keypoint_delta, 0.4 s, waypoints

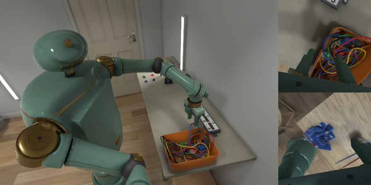R -63 632 22, 0 100 0, -24 0 -97, 110. L 207 667 597, 0 100 1, 35 0 -94, 45. Base. Camera 839, -8 59 80, 99 14 0

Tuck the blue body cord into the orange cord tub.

R500500500 L507548513486500539516500465 B500500500
